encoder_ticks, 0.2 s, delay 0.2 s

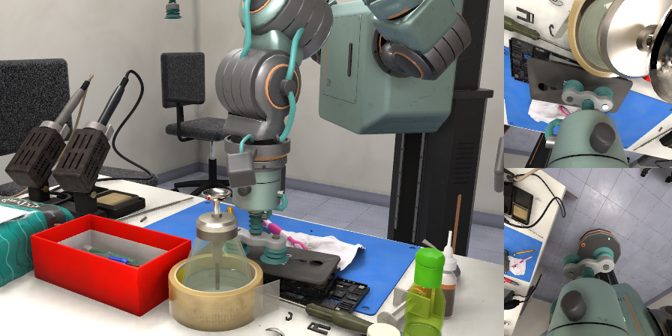R joints 151 -6 51 82 52 -66 -1, 490 13 298, 0 0 -100, 0 -100 0, 40. L joints 133 15 -44 105 -26 -28 25, 433 537 23, 0 -1 -100, 80 -60 1, 0. Torso joints 517. Camera 542 1037 256, -20 -95 -25, -98 20 1
3766,1981,2626,2981,2634,1296,2041,40,3561,2218,1548,3243,1751,1729,2331,0,517

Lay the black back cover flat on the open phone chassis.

3765,1978,2624,2977,2634,1294,2040,40,3546,2226,1558,3239,1755,1744,2337,0,517
